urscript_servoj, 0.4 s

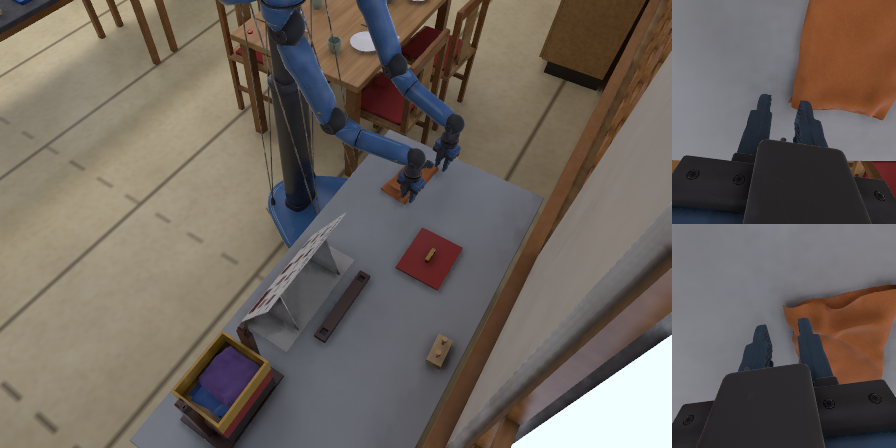R joints -14 18 64 2 -82 111, 524 -99 47, -1 4 -100, -99 14 2, 29. L joints -10 25 54 2 -80 -89, 557 121 46, -2 -4 -100, -99 14 2, 26. Torso joints 818. Base. Camera 957 -1233 1531, -33 48 -82, 83 56 0
servoj([-0.2370, 0.3190, 1.1199, 0.0410, -1.4395, 1.9452]) # right
rq_move(177) # right
servoj([-0.1774, 0.4342, 0.9382, 0.0427, -1.3887, -1.5466]) # left
rq_move(184) # left
set_torso([0.818])
set_base([0.000, 0.000, 0.0000])

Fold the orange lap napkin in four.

servoj([-0.2437, 0.3069, 1.1860, 0.0241, -1.4821, 1.9555]) # right
servoj([-0.1847, 0.4134, 1.0217, 0.0290, -1.4395, -1.5342]) # left
rq_move(173) # left
set_base([0.000, 0.000, 0.0001])
